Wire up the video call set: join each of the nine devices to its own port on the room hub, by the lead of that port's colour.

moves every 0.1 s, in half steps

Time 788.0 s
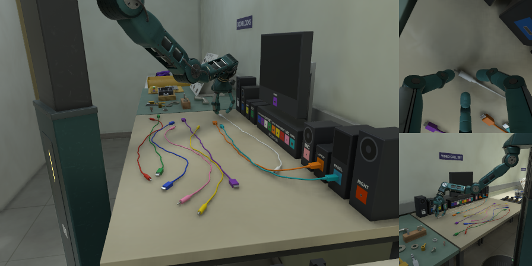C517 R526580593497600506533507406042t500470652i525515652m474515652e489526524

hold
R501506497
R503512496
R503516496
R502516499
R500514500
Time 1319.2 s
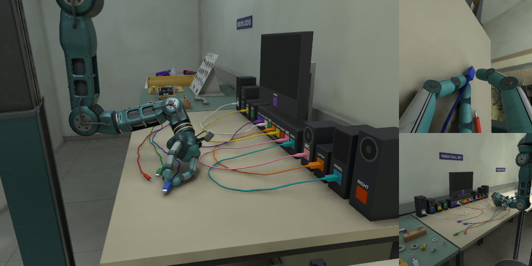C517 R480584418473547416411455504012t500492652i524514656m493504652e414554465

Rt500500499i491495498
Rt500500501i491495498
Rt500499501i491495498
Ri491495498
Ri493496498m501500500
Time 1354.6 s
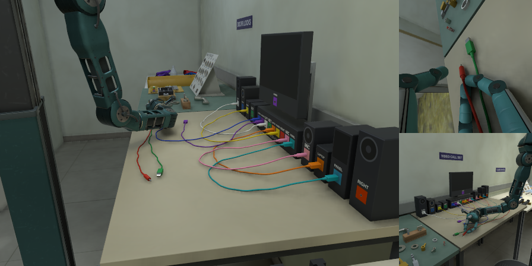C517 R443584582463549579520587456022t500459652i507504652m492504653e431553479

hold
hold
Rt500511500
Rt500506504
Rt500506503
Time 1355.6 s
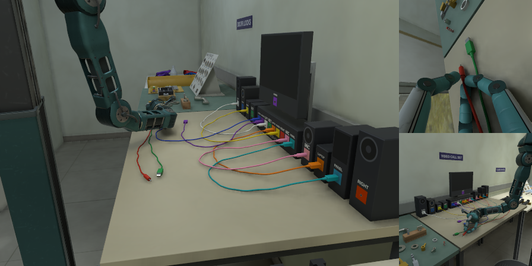C517 R443584582463548579520587456006t500483655i507504652m492505653e430553478

Rt500511497
hold
Rt500508496
Rt500511495
Rt500514494
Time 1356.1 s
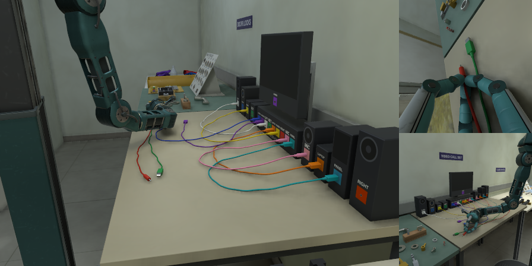C517 R443584582463548579520587456002t500489653i507504652m492505653e430553478

Rt500516493
Rt500517491
Rt500517490
Rt500513491m503498499
R503502501t500504495i499499500m506497497
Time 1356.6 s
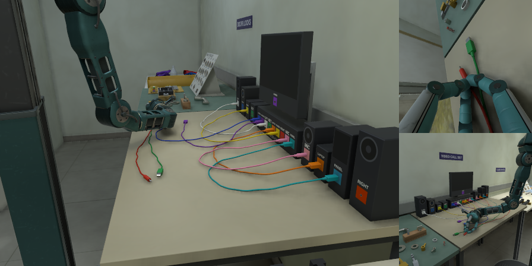C517 R443584582463548579520588456000t500500648i509505653m490506654e430553478

R503496501t500495502m508495496
R501488502t500493504m510494494
R501482502t500493505i498499499m508495496
R501480502m503498498
R500482500m502499499
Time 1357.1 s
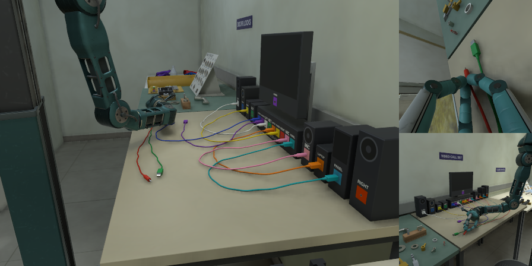C517 R443580583463549579520587456001t500493652i510505654m492505653e430553477

R500486500t500498501m501499499
Ri497498498
R500500500i496498498
Ri497498499
Ri498499499
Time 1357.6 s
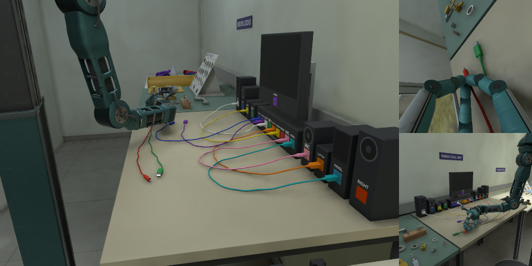C517 R443579583463549579520587456002t500492653i508505653m491505653e429553477

Ri499499499
R500510500
R500518500
R500522500
R500520500
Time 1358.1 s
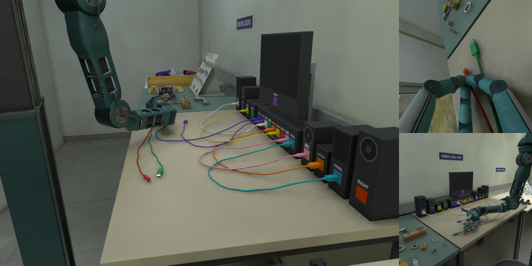C517 R443582583463549579520587456002t500492653i509505653m492505653e430553477

R500516500
R500512500
hold
Ri498499499
Ri497498499
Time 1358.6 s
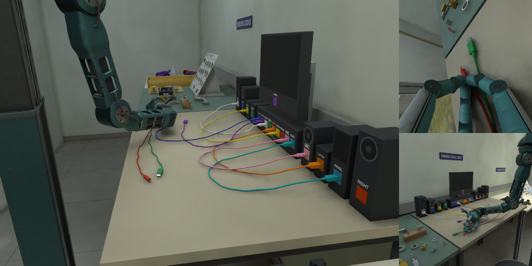C517 R443583583463548579520587456002t500492653i509505653m492505653e430553478

Ri495497498
Ri494497498
Ri499500500
Rt500494500i505503499m496502499
Rt500491500i509505499m492504499
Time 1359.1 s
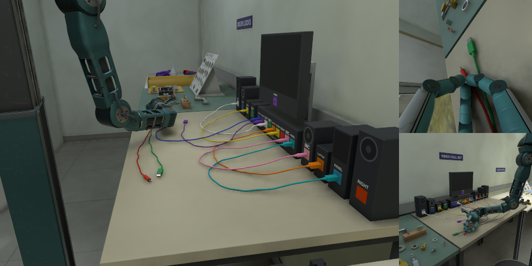C517 R443583583463549579520587456006t500488653i509505652m490506652e430553478

hold
Ri505503500m496502500
R500496500i503502501
R503486501497500499500
R502480504491500496500
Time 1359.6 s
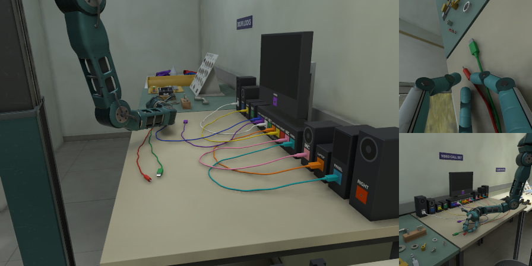C517 R443581583463550579520587454019t500483653i516509652m485509652e430553478

R502480504485498492500i500500501
R500480504477496489500i499500500
R502478508473498487500
R501478511470498486500
R500480509468498485500
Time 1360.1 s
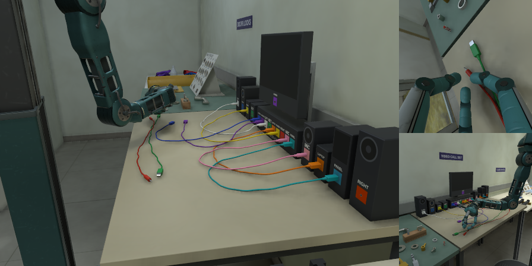C517 R444576584469570564530571437018t500483653i515509653m485509652e431553480

R497486508468498485500
R499490507468500485500
R498496505468500485500
R496502506467500483500
R496506506467502483500
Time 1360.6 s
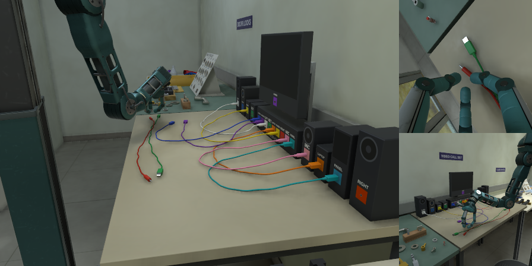C517 R443575585480589540539545420018t500483653i515509653m485509652e433550490

R496508506465502484500
R496512504466502486500
R494514505468502485500
R493514504470502486500
R493512504473502487500
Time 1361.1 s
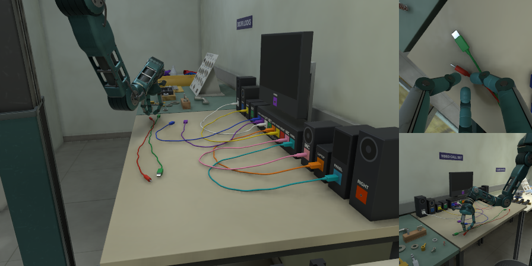C517 R442578585494599513541514410018t500483653i515509653m485509652e434545502

R495512503476500488500
R496510502481500489500
R498512501487500493500
R500514500494500496500
R499512498497500499500
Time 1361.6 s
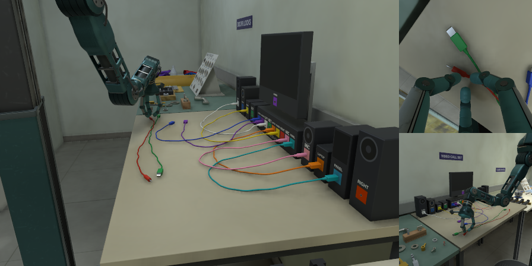C517 R442581585500600500541500409018t500483653i515509653m485509652e433542508

hold
R500504500
hold
Rt500498500
Rt500491499
Rt500491499
